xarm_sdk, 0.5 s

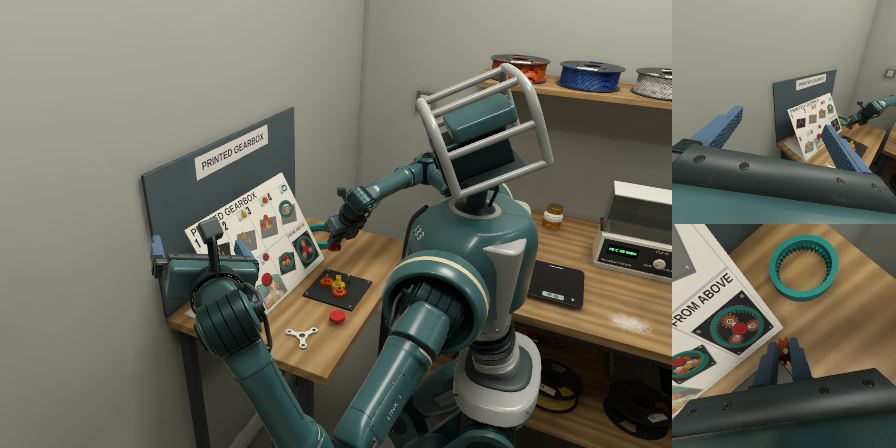R 437 -262 913, 45 -27 -85, -52 -86 0, 17. L 372 420 1272, 72 -69 -7, -68 -69 -24, 110. Base. Camera -56 929 1653, 34 -82 -47, -92 -39 3
right.set_servo_cartesian([437.2, -261.9, 913.1, -179.9, -31.8, -31.2])
right.set_gripper_position(129)
left.set_servo_cartesian([371.7, 420.4, 1271.7, -106.0, -75.4, -118.3])
left.set_gripper_position(850)
base.move(0.0, 0.0, 0.0)

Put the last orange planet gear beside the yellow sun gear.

right.set_servo_cartesian([362.6, -190.0, 902.1, -180.1, -31.6, -33.1])
right.set_gripper_position(0)
left.set_servo_cartesian([371.9, 420.6, 1271.4, -106.0, -75.4, -118.3])
base.move(-0.1, 0.1, 0.0)
